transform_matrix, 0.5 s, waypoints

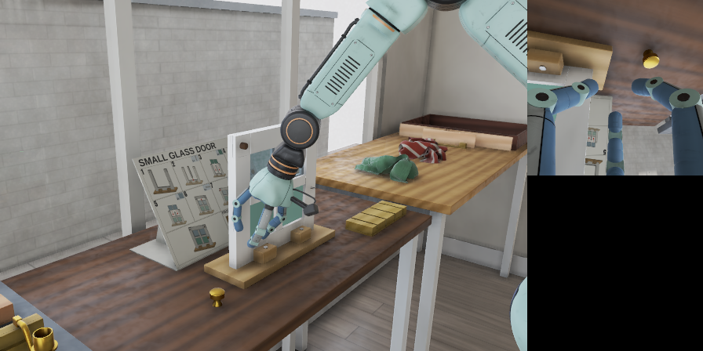R 477 341 137, 31 23 -92, 0 97 24, 44, tips 0 -30 146, 26 15 147, -26 15 147. Base. Camera -266 849 525, 78 -56 -28, -58 -81 1
matrix: -0.949 -0.002 0.314 0.477 0.074 0.971 0.228 0.341 -0.305 0.239 -0.922 0.137; gripper: 0.044; thumb: 0.000 -0.030 0.146; index: 0.026 0.015 0.147; middle: -0.026 0.015 0.147
base: 0.000 0.000 0.000

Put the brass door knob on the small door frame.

matrix: -0.970 -0.242 0.009 0.477 -0.242 0.970 0.007 0.425 -0.010 0.005 -1.000 0.075; index: 0.026 0.015 0.146
